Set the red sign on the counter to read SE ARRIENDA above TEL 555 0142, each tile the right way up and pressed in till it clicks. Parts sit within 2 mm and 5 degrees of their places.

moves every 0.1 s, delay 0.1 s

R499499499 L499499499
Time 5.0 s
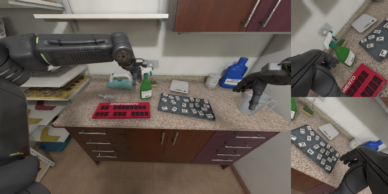C537 R584551318500600500523500597081t513490603i518589604m503590605r489590602l476588586e611506227 L488561360500600500478500403081t513510603i518411604m503410605r489410602l476412586e414518303 E514538

R499497499 L500497499
R499491499e500491501 L500491499e501492501
R500482499e500482501 L500482499e501483501
R500473498e500474501 L499473498e501475500
R500467498e499471501 L499466498e501471500
R499466498e499471501 L499466498e501471500
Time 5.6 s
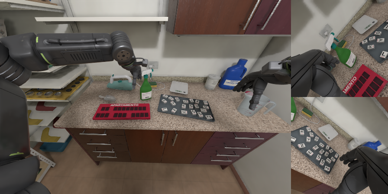C537 R584551318500600500523500597081t513490603i518589604m503590605r489590602l476588586e611506226 L488560360500600500478500403081t513510603i518411604m503410605r489410602l476412586e414518303 E514538

R499469499e499471502 L500469499e501472501
R499471499e500472502 L499472499e501473501
R500473499e500472502 L499473499e501473501
R500475499e500473502 L499475499e500473501
R500481499e501476502 L500481499e500477501
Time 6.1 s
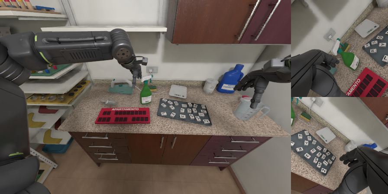C537 R583550318500600500523500597081t513490603i518589604m503590605r489590602l476588586e611505226 L488559360500600500478500403081t513510603i518411604m503410605r489410602l476412586e414518303 E514538

hold
hold
L499499499
R499499499 L499499499
hold
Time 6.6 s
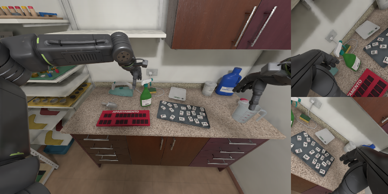C537 R584551319500600500523500597081t513490603i518589604m503590605r489590602l476588586e611506227 L488561360500600500478500403081t513510603i518411604m503410605r489410602l476412586e414518303 E514538

hold
B500499501
B502497508
B506492519
B511487533
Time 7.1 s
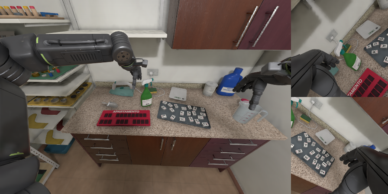C537 R584551319500600500523500597081t513490603i518589604m503590605r489590602l476588586e611506226 L488561360500600500478500403081t513510603i518411604m503410605r489410602l476412586e415518304 E514538

B515482545
B518478555
B521474564
B524471571
B526470577
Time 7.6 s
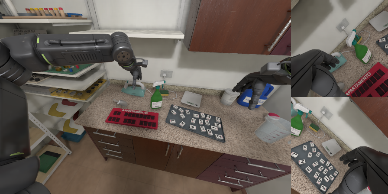C537 R584551319500600500523500597081t513490603i518589604m503590605r489590602l476588586e609506223 L488561360500600500478500403081t513510603i518411604m503410605r489410602l476412586e415518304 E514538

B527469580
B527468582
B527468581
B526470578
B524472573
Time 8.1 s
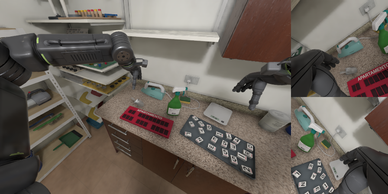C537 R584551319500600500523500597081t513490603i518589604m503590605r489590602l476588586e609506223 L488561360500600500478500403081t513510603i518411604m503410605r489410602l476412586e414518304 E514538

B522474566
B519477557
B515481547
B511486536
B507491524
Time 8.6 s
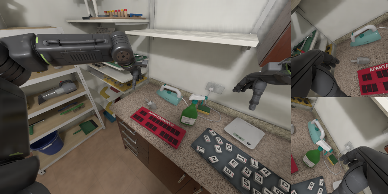C538 R583551318500600500523500597081t513490603i518589604m503590605r489590602l476588586e610506224 L488561359500600500478500403081t513510603i518411604m503410605r489410602l476412586e414518303 E514538

B503496511
hold
hold
hold
hold
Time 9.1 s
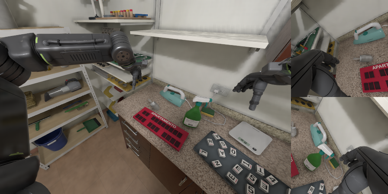C537 R584551318500600500523500597081t513490603i518589604m503590605r489590602l476588586e611506227 L488561359500600500478500403081t513510603i518411604m503410605r489410602l476412586e414518303 E514538

hold
E494501
E473505
E441511
E406518
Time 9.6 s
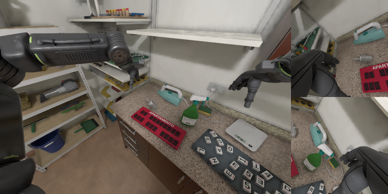C538 R579551323500600500518500598081t513490603i518589604m503590605r489590602l476588586e611505232 L482561359500600500483500402081t513510603i518411604m503410605r489410602l476412586e411518298 E511538

E378523
E362526
E360526
E374523
E402518
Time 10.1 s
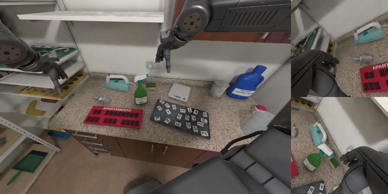C545 R509549352500600500456500590081t513490603i518589604m503590605r489590602l476588586e588503299 L409558324500600500544500410081t513510603i518411604m503410605r489410602l476412586e388516233 E475545

E440511
hold
hold
hold
hold
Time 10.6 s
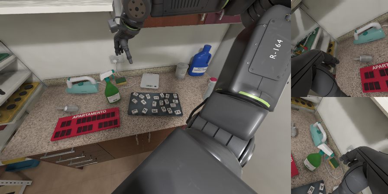C548 R476548351500600500433500575081t513490603i518589604m503590605r489590602l476588586e567502320 L388557296500600500567500426081t513510603i518411604m503410605r489410602l476412586e391515203 E459548

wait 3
Ri499500500m500494500r500499500
Ri497500500m500472495r500483501l501493503
Ri496500500m501453477r501456489l503469505
Ri496500500m502457464r502447464l506449488
Rm502476467r502464455l505454464
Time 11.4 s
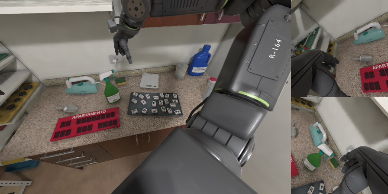C548 R476548351500600500433500574068t513490603i514589604m503551592r490557598l478567591e567502321 L388557296500600500567500426081t513510603i518411604m503410605r489410602l476412586e392515203 E459548

Rm501493481r501487469l505478461
Rm500498493
Rm500500495r500500498l500500494
R502501499t500502501i500497501r500501496l500500497
R506510500t500508501i500492499
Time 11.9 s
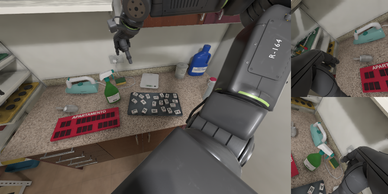C548 R476548351500600500433500574060t513490603i513587605m505537563r491533558l482532552e567502321 L388557296500600500567500426081t513510603i518411604m503410605r489410602l476412586e392515203 E459548

R512523501t500510498i500488493
R521541502t500512494i500488489
R528556504i500493489
R535567505500499500500
R538572506500498500500i500498496
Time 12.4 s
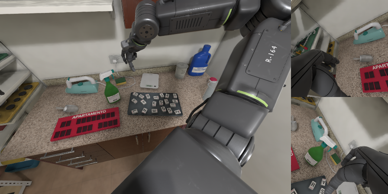C548 R483562352500600500433500575032t517510604i513571594m505537562r491534556l482533550e573509323 L388557296500600500567500426081t513510603i518411604m503410605r489410602l476412586e392515203 E459548

R540573506500497500500t499496490i500499498
R540570506500495500500t499499489e540579502
R535563504500493500500t499502493e532553493
R532557502500492499500t500502498i500498500
R532552502501491499500t500500499i500500501
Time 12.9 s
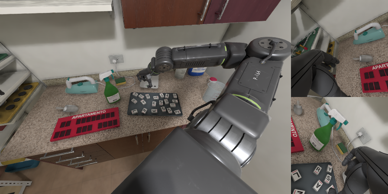C548 R498592355499600499428500570033t513507594i513570591m505537562r491534556l482533550e588536325 L387557296500600500567500426081t513510603i518411604m503410605r489410602l476412586e391515203 E459548

R536553503501489499500t500502499i500499500
R539554505500486499500t500501497i500501500
R541554506500485499500t500501498
R541551506500485500500e490487505
R539546506500485500500e473478516
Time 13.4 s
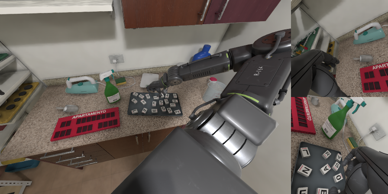C548 R514615358500600500417500555032t513509591i513569592m505537562r491534556l482533550e591530321 L387557296500600500567500426081t513510603i518411604m503410605r489410602l476412586e391515203 E459548

R537541507501485500500e456471526
R536538507501485500500
R535536506501484500500
R537534504500483500500
R540530504500483500500
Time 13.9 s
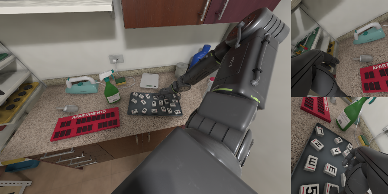C548 R529632362500600501406500535032t513509591i513570592m505537562r491534556l482533550e576522330 L387557296500600500567500426081t513510603i518411604m503410605r489410602l476412586e392515203 E459548

R541523504499483500500
R540516504499484500500
R536511504500485499500
R530509504500488499500
R522508503500491499500
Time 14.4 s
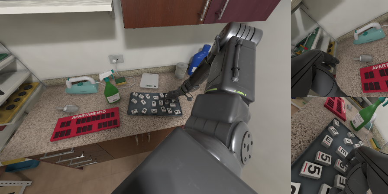C548 R545641364499600500401499512032t513509591i513570592m505537562r491534556l482533550e569529336 L387557296500600500567500426081t513510603i518411604m503410605r489410602l476412586e391515203 E459548

R515507501500494500500
R508505500
hold
hold
hold
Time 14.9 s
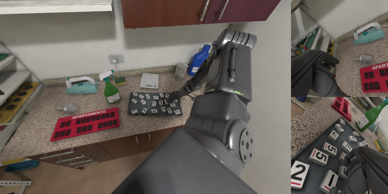C548 R550644365500600500400500505032t513509591i513570592m505537562r491534556l482533550e570533337 L387557296500600500567500426081t513510603i518411604m503410605r489410602l476412586e391515203 E459548

hold
hold
R500498498
hold
R499498498
R499498498e495498502
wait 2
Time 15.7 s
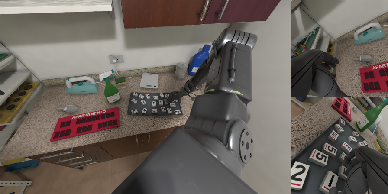C548 R550643365500600500400500505032t513509591i513570592m505537562r491534556l482533550e570533337 L387557296500600500567500426081t513510603i518411604m503410605r489410602l476412586e391515203 E459548

hold
R501504499500498500500
R503509500500496500500
R504511500500495500500
R504510500500496500500
